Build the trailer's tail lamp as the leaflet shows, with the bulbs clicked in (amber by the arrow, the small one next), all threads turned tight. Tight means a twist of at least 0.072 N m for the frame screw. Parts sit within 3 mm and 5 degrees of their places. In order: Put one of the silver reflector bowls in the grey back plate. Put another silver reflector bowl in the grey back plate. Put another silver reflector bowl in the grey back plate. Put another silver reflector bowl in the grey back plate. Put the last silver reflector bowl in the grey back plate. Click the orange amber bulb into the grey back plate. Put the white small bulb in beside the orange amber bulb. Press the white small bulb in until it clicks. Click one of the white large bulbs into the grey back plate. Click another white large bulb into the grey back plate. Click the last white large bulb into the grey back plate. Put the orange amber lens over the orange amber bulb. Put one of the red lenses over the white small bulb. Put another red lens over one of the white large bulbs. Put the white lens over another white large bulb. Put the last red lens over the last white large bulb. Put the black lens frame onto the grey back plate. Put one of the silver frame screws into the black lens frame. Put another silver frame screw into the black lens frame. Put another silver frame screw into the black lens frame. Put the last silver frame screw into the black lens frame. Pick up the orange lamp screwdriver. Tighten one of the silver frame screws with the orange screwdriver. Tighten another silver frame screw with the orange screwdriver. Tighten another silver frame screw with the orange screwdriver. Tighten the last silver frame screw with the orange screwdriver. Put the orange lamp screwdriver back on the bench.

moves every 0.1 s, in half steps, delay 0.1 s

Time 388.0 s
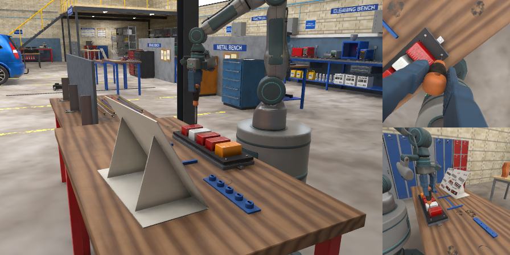C515 R505563629499600499550501587031e587454610

R504508499
R506506499500504502500
R510504498500522502500
R514502497500548500500
R515502493500582500500
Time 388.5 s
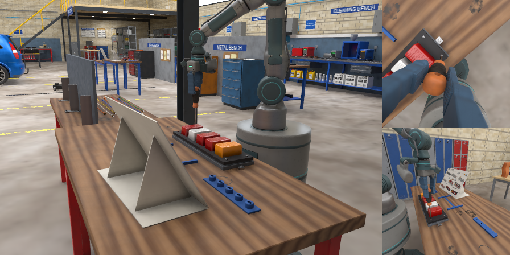C515 R505565629498600500558501581031e586454610

R516500489500608500500
R517498484500622500500
R515498483498626500500
R509498482498626500500
R504498479498626500500
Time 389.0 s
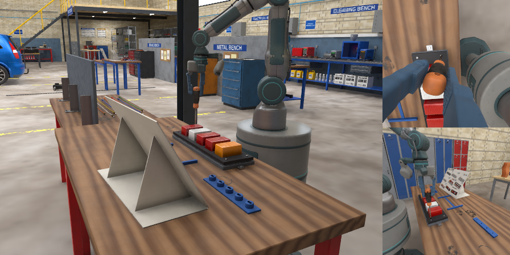C515 R509566626499600502600501497031e589454609

R498498478498626500500
R494498479498626500500
R489498484498626502500
R485498487498626502500
R482498491498626502500
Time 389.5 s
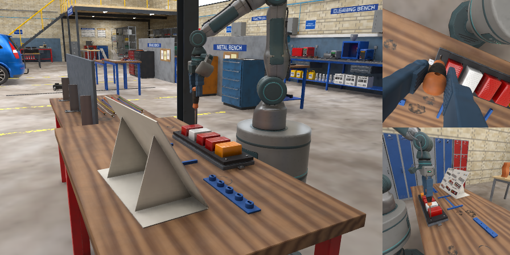C515 R506566621503600502532501405031e586454609

R481498496499626504500
R482498501499626504500
R485498505501626504500
R485498509501626504500
R488498512503626504500
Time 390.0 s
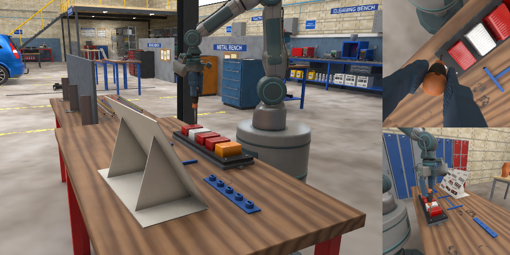C515 R502566621503600499438501422031e581454610

R491498516502626502500
R496498519502626502500
R500498520502626500500
R504498520502624500500
R510498519502624500500
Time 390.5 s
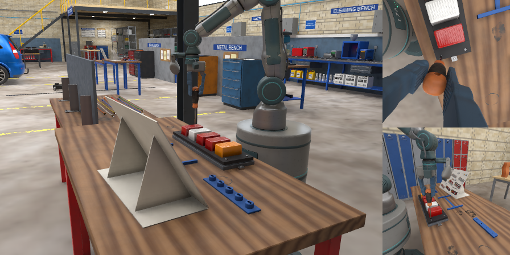C515 R500566626499600496405501531031e580454611

R513498516502626498500
R517498515502626498500
R518500511501622496500
R518498507499600496500
R515498503499572496500
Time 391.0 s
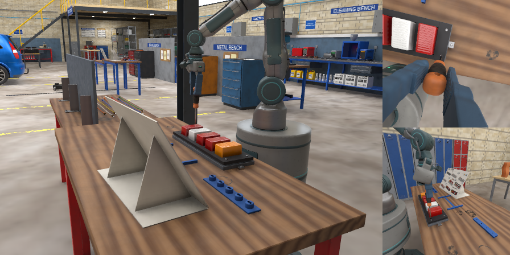C515 R503566629497600499479501598031e584454610

R510498500499538496500
hold
R504498499500502498500
hold
hold
R500492500
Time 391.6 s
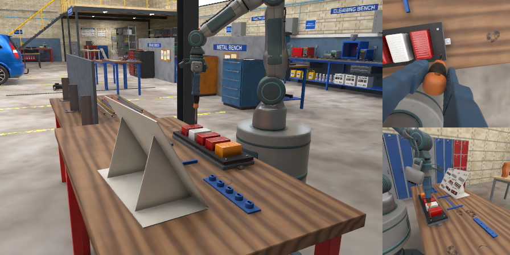C515 R503566629497600499496501600031e585454610

R496488499500496498500
R494486499500484498500
R495488497500466500500
R493492493500430500500
R490494490500398502500
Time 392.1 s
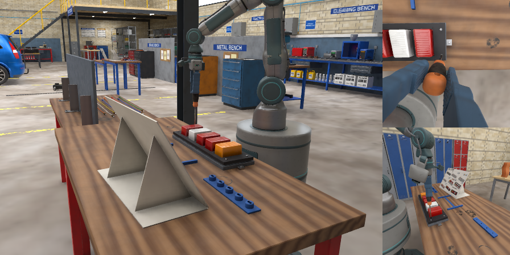C515 R502564629499600498480501598031e584454610

R489498486500380500500
R493496483500378500500
R497496482500378502500
R501496482500378502500
R504498481500378500500
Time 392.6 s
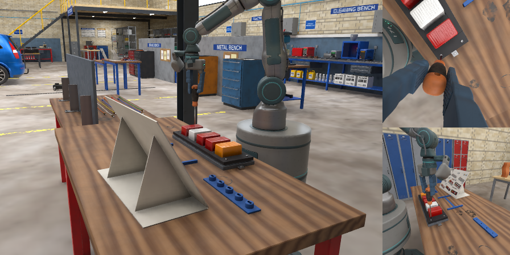C515 R499564625500600498402501522031e581454611

R509498482500378500500
R511498484498376500500
R515496485498376500500
R518496488500376500500
R521498492502378500500
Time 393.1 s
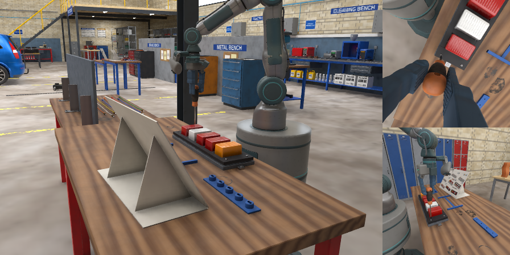C515 R501564621502600499427500431031e582454610

R522498496500378500500
R520498500500378498500
R519496504500376498500
R520498508502376500500
R517496513502376500500
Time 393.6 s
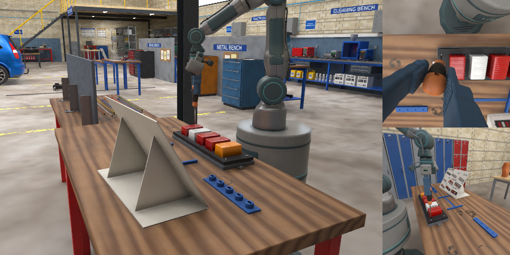C515 R506564621502600501537500407031e588454609

R515496515502378500500
R511498516502378498500
R507498517502380500500
R503498516500394500500
R503496514500412500500
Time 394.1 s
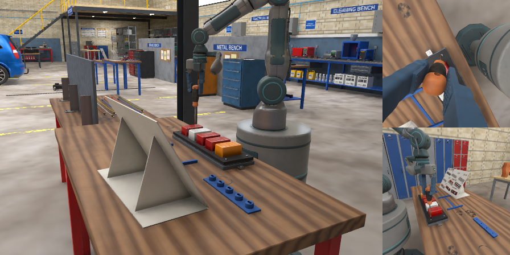C515 R508564625500600502599501484031e590454609

R502498510502440500500
R501498506502462500500
R500498502500482500500
hold
hold
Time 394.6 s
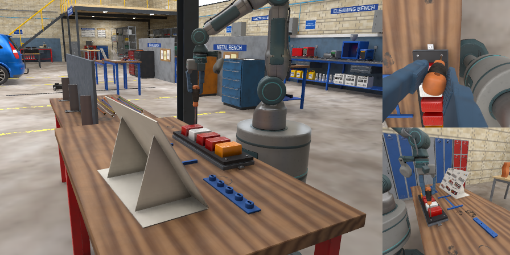C515 R508564627499600502599500516031e590454609

hold
R504500499
R504504499
R504508499
R504508499500502502500
R506504497500522502500
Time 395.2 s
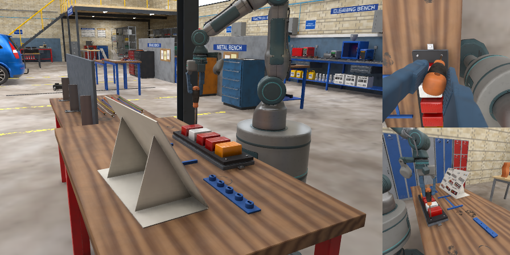C515 R508565627499600502599501515031e589454609

R507500493500548502500
R506500487500582500500
R503500483500608500500
R499500482498624500500
R495498483498626502500
